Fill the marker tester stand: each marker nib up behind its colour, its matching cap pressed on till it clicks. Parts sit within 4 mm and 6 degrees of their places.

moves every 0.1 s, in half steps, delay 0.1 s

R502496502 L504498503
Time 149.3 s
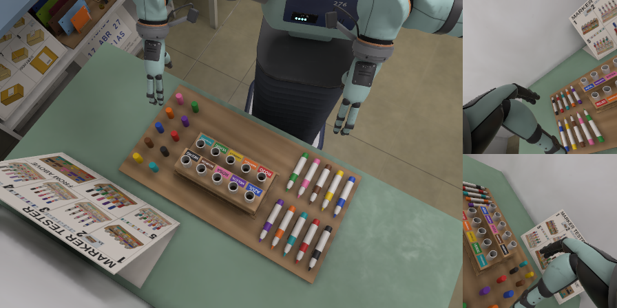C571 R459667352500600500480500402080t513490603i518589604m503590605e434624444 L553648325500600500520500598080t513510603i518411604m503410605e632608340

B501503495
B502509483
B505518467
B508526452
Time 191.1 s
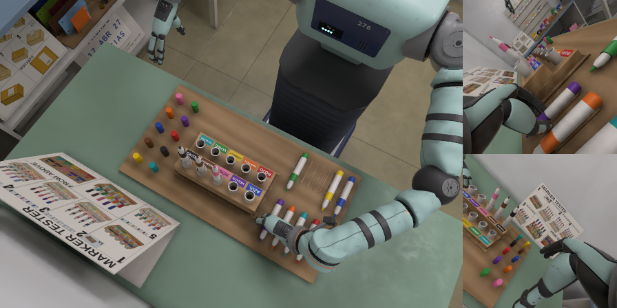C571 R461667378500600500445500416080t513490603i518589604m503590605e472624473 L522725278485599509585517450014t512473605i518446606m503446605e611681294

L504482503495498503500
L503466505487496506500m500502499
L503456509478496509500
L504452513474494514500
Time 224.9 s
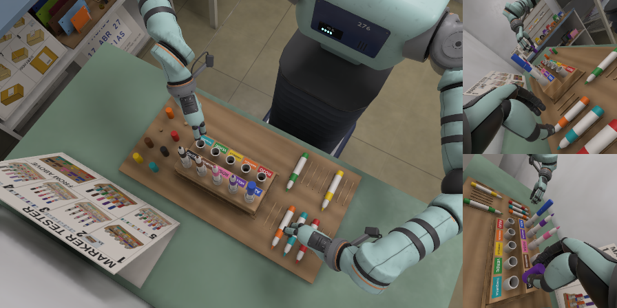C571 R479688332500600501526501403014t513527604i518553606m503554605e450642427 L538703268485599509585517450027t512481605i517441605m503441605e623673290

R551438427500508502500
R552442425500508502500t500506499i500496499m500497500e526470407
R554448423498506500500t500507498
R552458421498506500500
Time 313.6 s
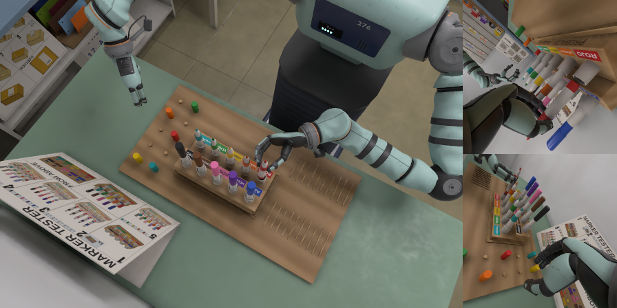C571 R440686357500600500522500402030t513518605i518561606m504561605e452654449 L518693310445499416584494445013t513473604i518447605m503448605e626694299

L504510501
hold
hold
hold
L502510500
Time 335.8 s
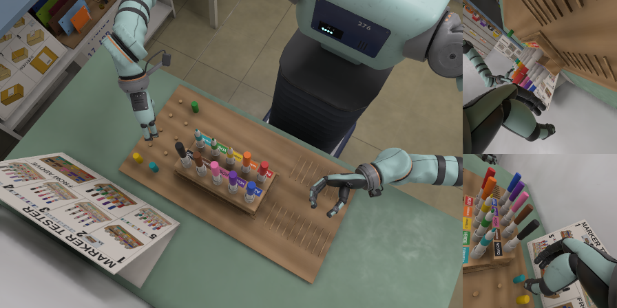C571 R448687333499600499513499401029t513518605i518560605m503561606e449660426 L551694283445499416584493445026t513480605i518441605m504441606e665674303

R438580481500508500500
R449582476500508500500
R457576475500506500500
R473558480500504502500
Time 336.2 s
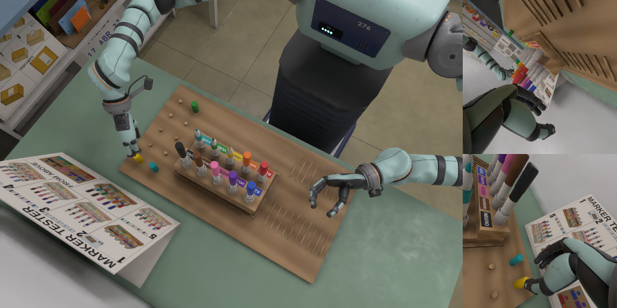C571 R434705328501600500509500400029t513518605i518560605m503561606e451670421 L551694283445499416584493445026t513480605i518441605m504441606e665674303

R486536486
R495516493500502502500
hold
hold
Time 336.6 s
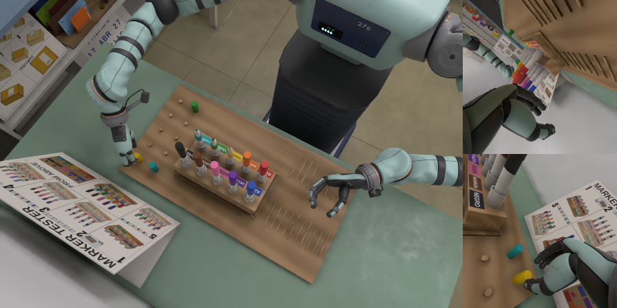C571 R431712326500600500507500400029t513518605i518560605m503561606e453674417 L551694283445499416584493445026t513480605i518441605m504441606e665674303

hold
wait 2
R502496498
R504496499
hold
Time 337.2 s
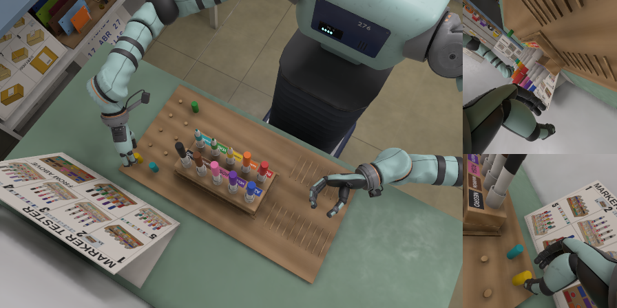C571 R431712325500600500507500400029t513518605i518560605m503561606e453674417 L551694283445499416584493446026t513480605i518441605m504441606e665674303

R502496502
hold
hold
R502506502
R502518502
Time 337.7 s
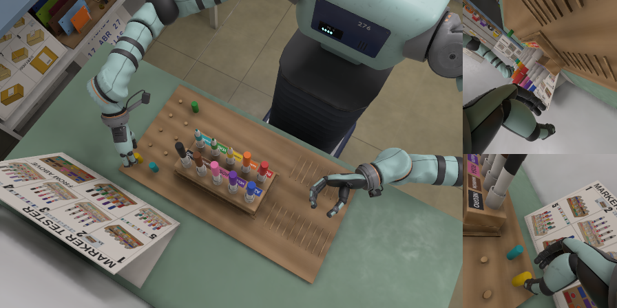C571 R431712325500600500507500400029t513518605i518560605m503561606e453674417 L551694283445499416584493446026t513480605i518441605m504441606e665674303

R502526502
R502530502
R502524502
R502516502
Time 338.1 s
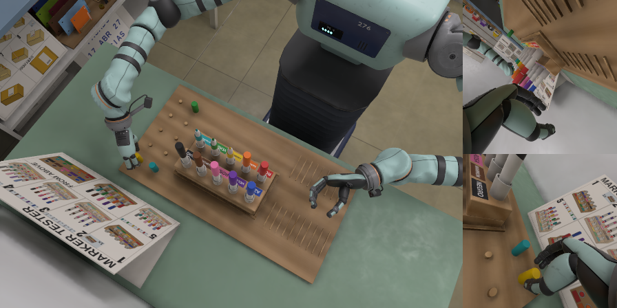C571 R431719325500600500507500400029t513518605i518560605m503561606e454677417 L551694283445499416584493446026t513480605i518441605m504441606e665674303

hold
hold
hold
Rt500506500i500495500m500494500
hold
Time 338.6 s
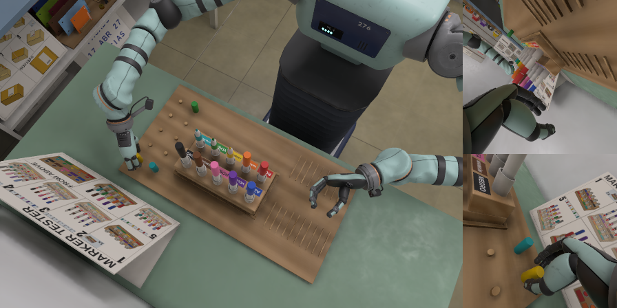C571 R431720325500600500507500400029t513518605i518560605m503561606e454679417 L551694283445499416584493446026t513480605i518441605m504441606e665674303

Rt500506500i500494500m500494500
Rt500505500i500494500m500494500
Rt500505500i500494500m500494500
R502498500t500506500i500494500m500494500
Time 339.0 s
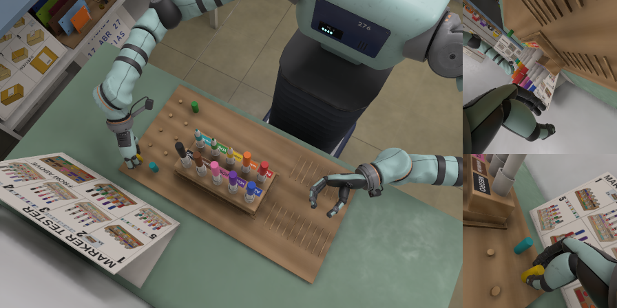C571 R431720325500600500507500400015t513525605i518553606m503553606e454679417 L551694283445499416584493446026t513480605i518441605m504441606e665674303

Rt500503499i500498499m500498499
Rt500508497i500497498m500498498
Rt501510496i500496498
Ri500495499m500497499
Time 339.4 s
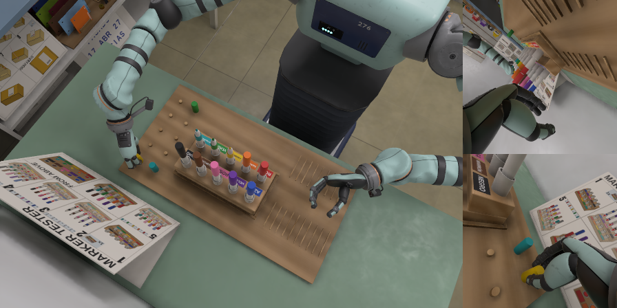C571 R431720325500600500507500400013t513526605i518551605m503552606e454679416 L551694283445499416584493446026t513480605i518441605m504441606e665674303

R502492502t500509498m501496499
R501482504
R507464507
R516442515500498500500
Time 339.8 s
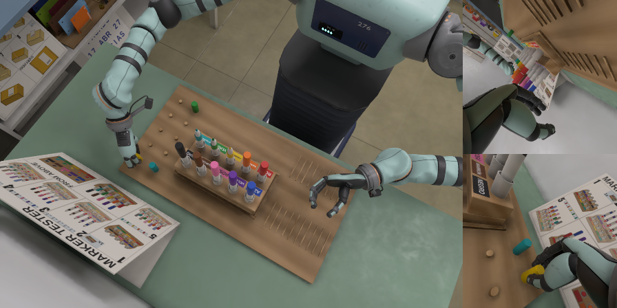C571 R431718326500600500507500400012t513526605i518551606m504552606e454678417 L551694283445499416584493445026t513480605i518441605m504441606e665674303

R527424520500494500500
R539414522500494500500
R553414522500494498500
R564418520500492498500
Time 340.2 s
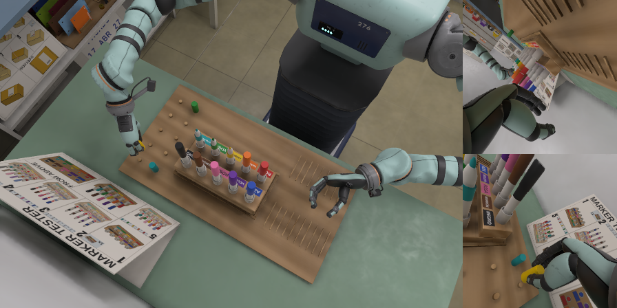C571 R438702330499600500510500401012t513526605i518551606m504552606e451671422 L551694283445498416584493445026t513480605i518441605m504441606e665674303

R573424515500492498500
R579430512502494498500
R586438509502494498500
R590444503500492498500
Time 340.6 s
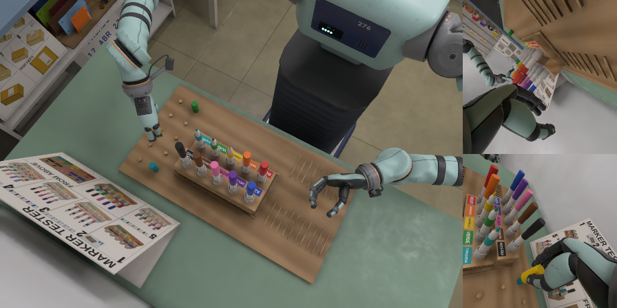C571 R454686333499600500515500401012t513526605i518551606m504552606e450662426 L551694283445498416584493446026t513480605i518441605m504441606e665674303

R593450498500492498500
R596458492500492498500
R599468487500492498500t502508498
R598478478500492500500
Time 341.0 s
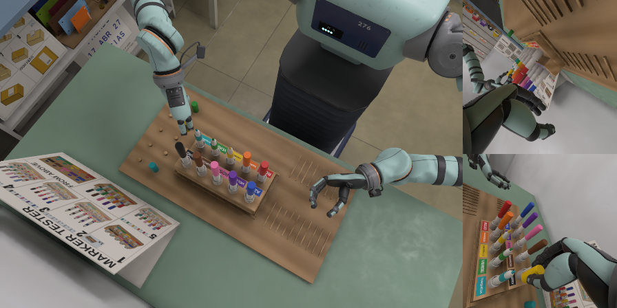C571 R474677331500600500520500402012t513526605i518551606m504552606e450656422 L551694283445498416584493446026t513480605i518441605m504441606e665674303

R592490469500494500500
R583502460498494498500
R564510461498494498500
R541512472
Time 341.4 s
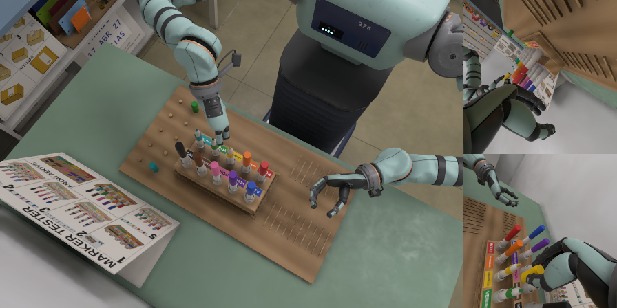C571 R493676324500600500525500403012t514526605i518551606m504552606e452655408 L551694283445499416584493446026t513480605i518441605m504441606e665674303

R521508483498498500500
R509502495e506514487
hold
hold
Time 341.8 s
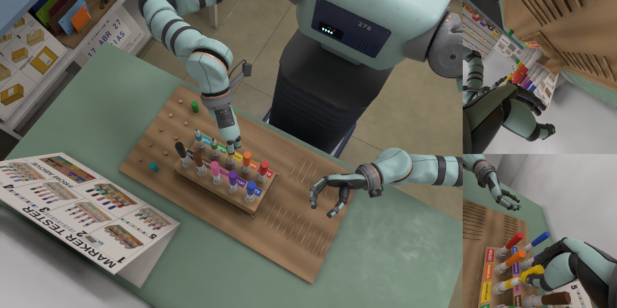C571 R498678320500600500526500404012t514526605i518551606m504552606e454657402 L551694283445498416584493446026t513480605i518441605m504441606e665674303

hold
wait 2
R497498504t499509498
hold
hold
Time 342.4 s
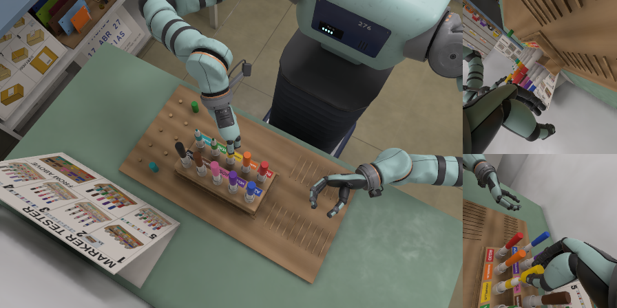C571 R497679320500600500526500404012t514526605i518551606m504552606e454658402 L551694283445499416584493446026t513480605i518441605m504441606e665674303

hold
R499502504496500497500
R499506506492500497500
R499512506
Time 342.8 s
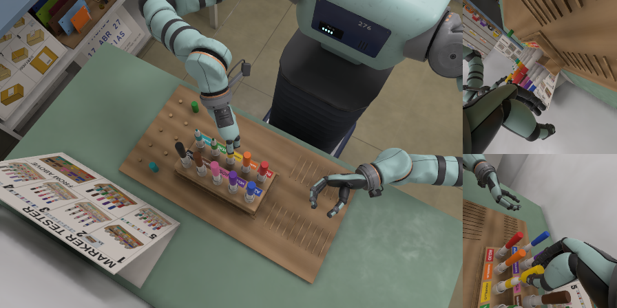C571 R497679320501600499526498404012t513526605i518551606m504552606e454659403 L551694283445499416584493445026t513480605i518441605m504441606e665674303

R501518504
R502526502
R502530502
R502528502
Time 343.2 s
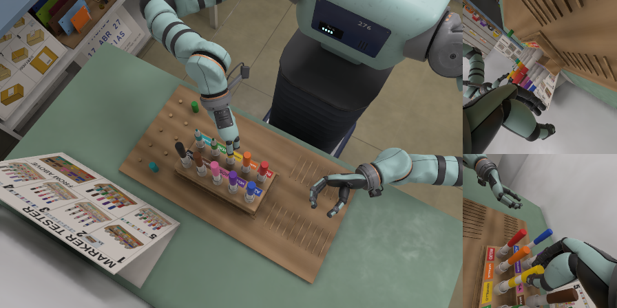C571 R497684321501600496526496404012t513526605i518551606m504552606e453662405 L551694283445499416584493445026t513480605i518441605m504441606e665674303

R500522502
Rt501509497
R500500502
hold
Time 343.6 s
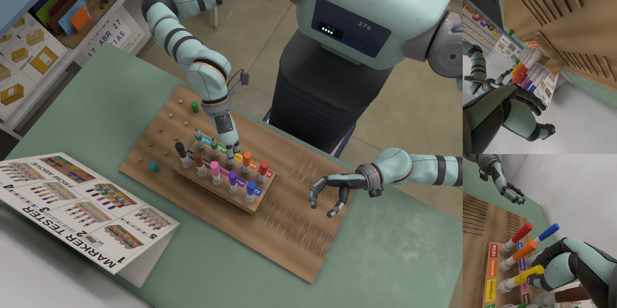C571 R497689321501600496526496404012t513526605i518551606m504552606e454665406 L551694283445499416584493445026t513480605i518441605m504441606e665674303

R502498502
Rt501506499i499496499m500497499
Rt500502500i500499500m500499500
R500500502t500499500i500501500m500501500
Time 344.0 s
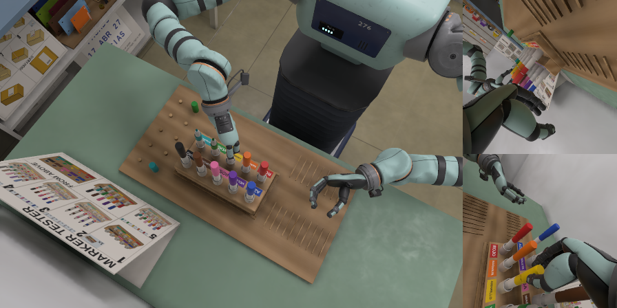C571 R497689321501600496526496404012t513526605i518551606m504552606e454666406 L551694283445499416584493446026t513480605i518441605m504441606e665674303

Rt500499500i500501500m500502500
R502496502t500498500i500502500m500502500
R502488502t500498500i500503500m500503500
R499480506t500495500i500506500m500505500
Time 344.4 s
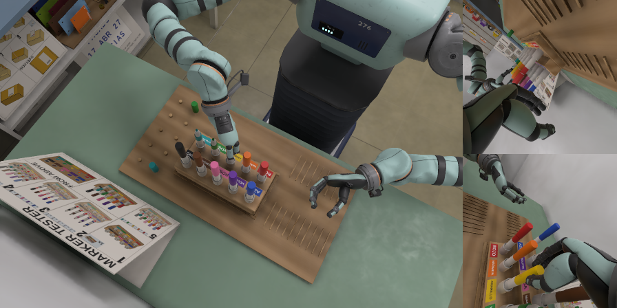C571 R497689321501600496526496404016t513524605i518553606m504554606e454666406 L551694283445499416584493446026t513480605i518441605m504441606e665674303

R492468515500498500500t500494499i500508499m500507499
R483464530500496500500m500505499
R472478552500494500500i500503500
R461498571502494500500
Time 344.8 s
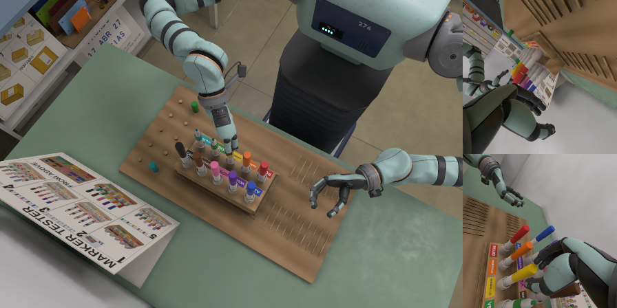C571 R495684324501600496528496404028t513519604i518560605m504560605e452662409 L551694283445499416584493445026t513480605i518441605m504441606e665674303

R454520580502492500500
R453536584502490500500e495512598
R453546582504492501500e502512597
R456550578504492501500
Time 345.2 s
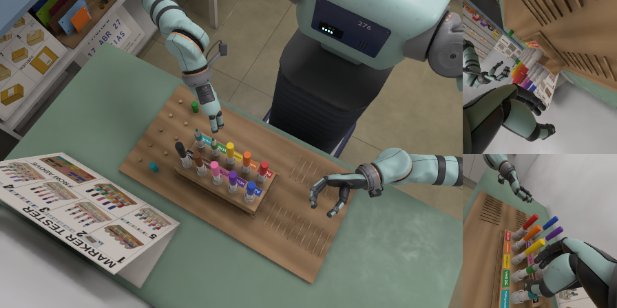C571 R486687340501600497533497406030t513518604i518561606m504561605e450662429 L551694283445498416583493445026t513480605i518441605m504441606e665674303

R458556575504492501500
R459560573504492503500
R462564567502492502500
R467562558502492500500
